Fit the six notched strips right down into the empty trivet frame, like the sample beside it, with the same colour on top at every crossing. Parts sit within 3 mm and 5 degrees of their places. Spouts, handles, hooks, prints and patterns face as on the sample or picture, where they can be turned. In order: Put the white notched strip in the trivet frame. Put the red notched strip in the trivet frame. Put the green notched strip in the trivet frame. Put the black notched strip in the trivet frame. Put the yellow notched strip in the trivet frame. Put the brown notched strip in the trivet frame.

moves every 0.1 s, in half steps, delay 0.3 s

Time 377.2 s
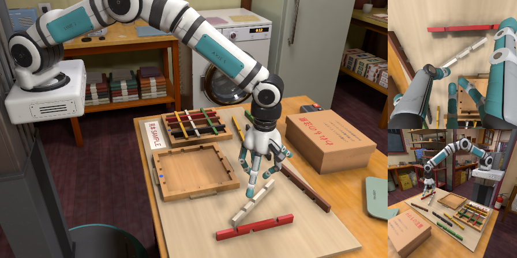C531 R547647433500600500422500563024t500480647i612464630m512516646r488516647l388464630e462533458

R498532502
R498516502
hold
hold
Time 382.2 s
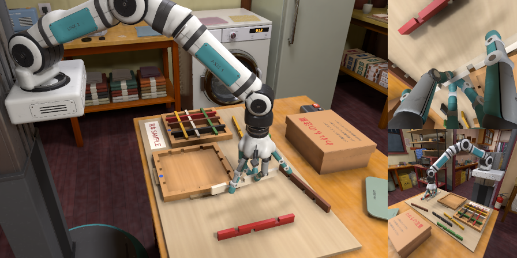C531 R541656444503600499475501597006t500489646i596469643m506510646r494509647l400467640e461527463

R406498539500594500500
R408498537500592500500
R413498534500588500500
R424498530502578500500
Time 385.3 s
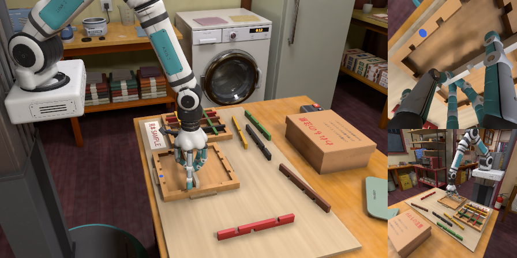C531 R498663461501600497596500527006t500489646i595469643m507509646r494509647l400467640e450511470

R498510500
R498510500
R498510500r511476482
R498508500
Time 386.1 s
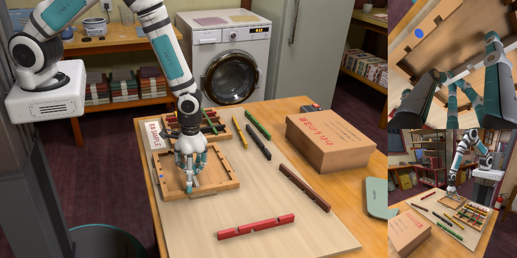C531 R498667461501600497596500527006t500489646i595469643m507509646r494509647l400467640e452513470

Rt500499500m500501500r500501500
hold
Rt500500499m500500499r499500499
Rt500500499m501500499r499500499
Rt500496499m503503499r497503499
Rt500494500i508498495m504505500r495505500l494498496
Rt500494500i510497493m504505501r495505500l494498495
Rt500497500m502502501r498503500
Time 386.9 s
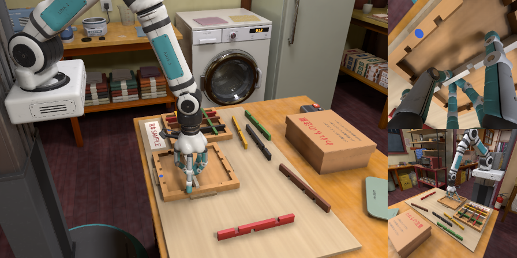C531 R498667461501600497596500527012t500486646i595469643m508511646r493511647l400467640e452513470

Ri510497491r500501500l490497492
R500492498t500501500i510497491l490497491
R500484498t500499500i509497492m500501500r499501500
R505468493500504500500i508497493l493498494
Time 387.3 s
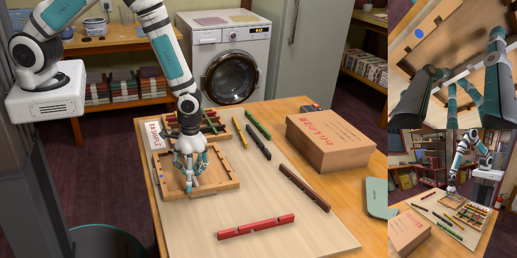C531 R498667461501600497596500527023t500481646i603467638m512516646r489516646l397466638e452513470

R511458484500512500500l495498496
R526462466500526500500i506498494l498499498
R543472449502542498500i502499498l498499498
R560486431502556498500i501500499
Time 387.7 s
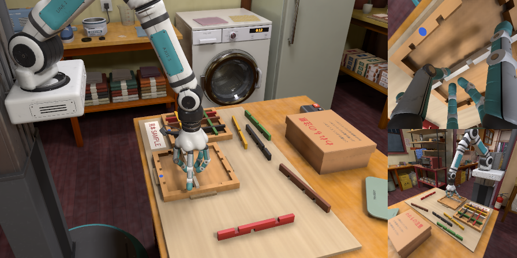C531 R499661459501600497597500523025t500480646i610464632m511516646r488517646l389464631e449510470

R571494419502564498500i502499498
R574498413502568498500i502500498
R574498411502570498500
R576500411502570498500i501500499
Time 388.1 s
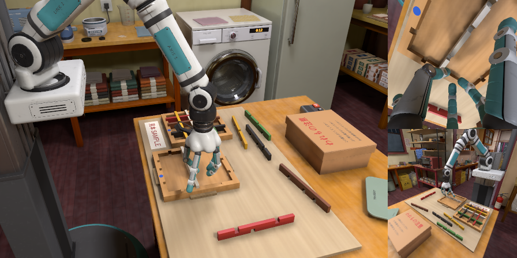C531 R512657446501600498599499485025t500480646i611464631m512516646r488517646l387463629e451514463

R576500411502570498500i502499498
R576498413502570498500
R573496415501570496500
R566498422501564496500i501500499
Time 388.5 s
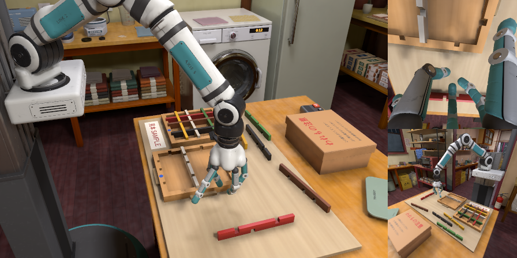C531 R528658427501600500578500437025t500480646i611464631m512516646r488517646l387463629e457527453

R556498434501554496500
R540504454500538498500
R525510472500522498500
R511518486500510498500i502499498
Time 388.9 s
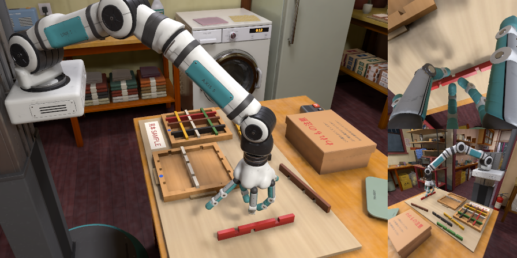C531 R543658410502600501540500408025t500480646i612464630m512516646r488517646l387463629e462543445

R503520496498504498500
R500516502
R498510502i501500499
hold
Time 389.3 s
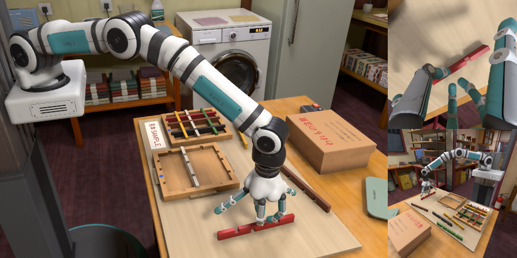C531 R547662406503600501530501405025t500480646i612464630m512516646r488517646l387463629e463551443

hold
hold
hold
hold
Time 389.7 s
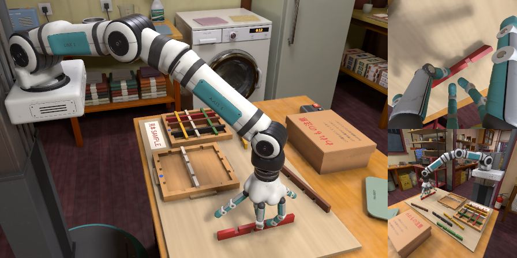C531 R547663406503600501530500405025t500480646i613464629m512516646r488517646l387463629e463552443

hold
R499496504
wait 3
R500498502
R504500503
R503504505
R501510504
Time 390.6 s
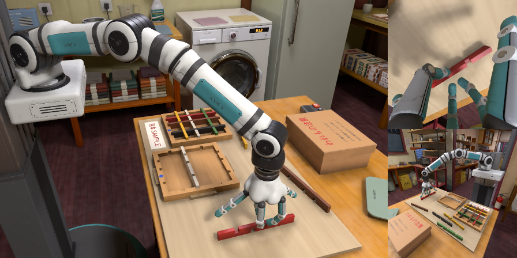C531 R547663406503600501530500405025t500480646i613464629m512516646r488517646l387463629e463552444

R499516504
R498518502m499499500r501499500
R498514500t500504500m498496500r502497500
R498510500
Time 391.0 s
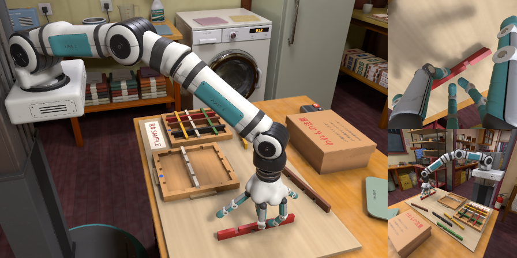C531 R548665407503600501530500405025t500480646i613464629m512516646r488517646l387463629e464554444

R498504502m497496500r503496500
Rt500504500m497496500r503496500
Rt500504500m497496500r503496500
Rm497496500r503496500
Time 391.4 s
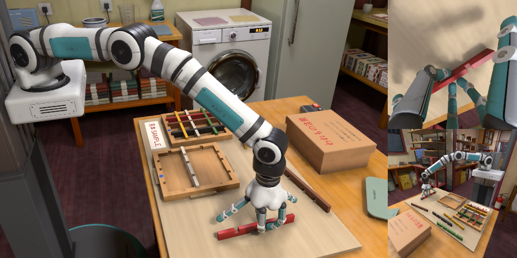C531 R548669406503600501530500405019t500483646i613464629m510514647r489515646l387463629e464557444

Rt500504501m497495500r503496500
Rt500499500m500500499r503496500
Rt500505497i499500501m497495496r503496497
Rt500515490i496501504m491487490r508489491l502501502
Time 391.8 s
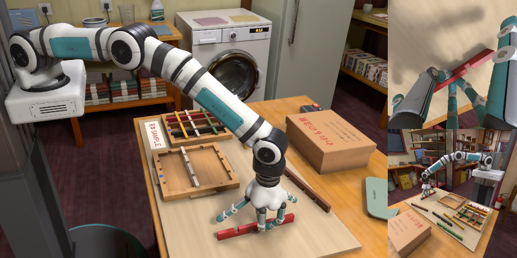C531 R548668407503600501530500405010t500486647i613464629m507510648r492511647l387463629e464557444

Rt500525483i494502505m486481485r513483485l505502505
Rt500527480i493502506m485480483r514481483l507503506
R498494502i494502505l507502506
R498488502i494502505l506502505
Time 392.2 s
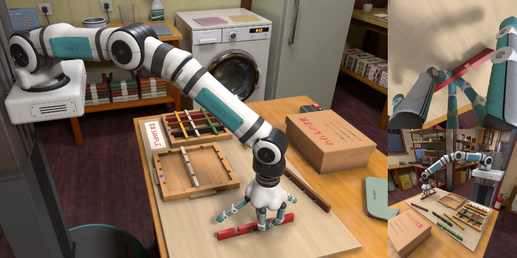C531 R548669407503600501530500405006t500487646i610464632m506508646r494509646l389464631e464557444

R496474501i494502505l506502505
R495454503t500525482i494502504r513481484
R490446510
R483448526500502500500
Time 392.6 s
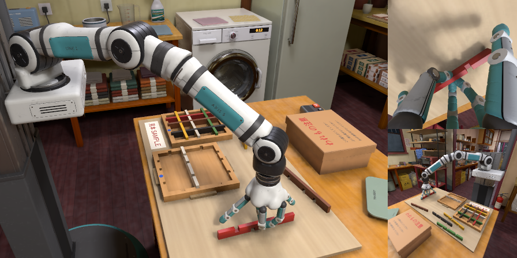C531 R548666407503600501530500405006t500488645i603467638m506508646r494509646l396466637e464555444

R470464548i496501502m487479484l501500501
R455480572i495502503
R442492592
R434494602i495501503m486479483
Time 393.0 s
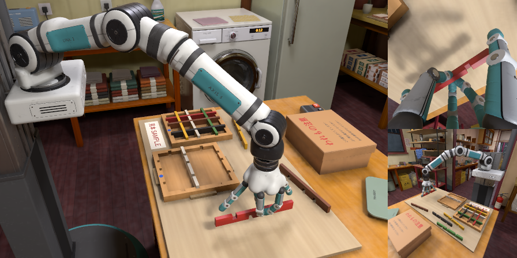C531 R546657410504600501529500404006t500488645i599468640m506508646r494509646l399467640e463546445

R431496608
R429498610
R429498610502502502500
R429498610
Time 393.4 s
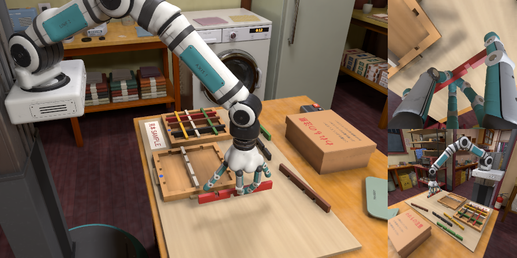C531 R534656430504600500529499404006t500488645i593470644m506508646r494509646l402468641e458529454

R429498608
R431498606
R434498600
R440498593
